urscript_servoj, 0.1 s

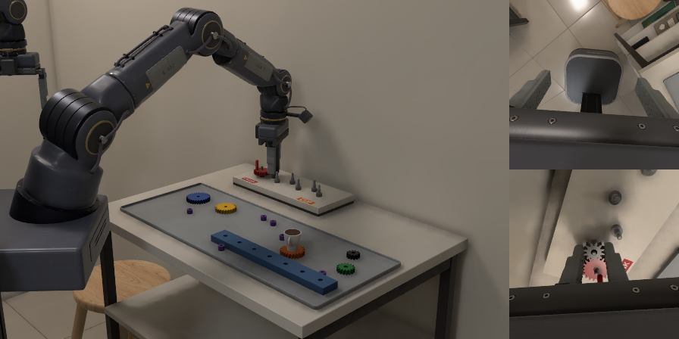R joints 34 53 -14 54 -4 61 70, 492 -591 53, 0 0 -100, -93 36 0, 26. L joints -34 33 -6 91 -16 67 37, 445 27 242, 0 0 -100, 0 -100 0, 110. Torso joints 538. Base. Camera -1173 -498 615, 95 -2 -32, -3 -100 -1
servoj([0.5985, 0.9184, -0.2522, 0.9393, -0.0639, 1.0619, 1.2296]) # right
rq_move(196) # right
servoj([-0.6000, 0.5816, -0.1019, 1.5892, -0.2711, 1.1618, 0.6418]) # left
rq_move(0) # left
set_torso([0.538])
set_base([0.000, 0.000, 0.0000])

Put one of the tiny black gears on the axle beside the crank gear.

servoj([0.5990, 0.9211, -0.2521, 0.9408, -0.0637, 1.0578, 1.2297]) # right
rq_move(255) # right
set_base([0.000, 0.000, 0.0002])
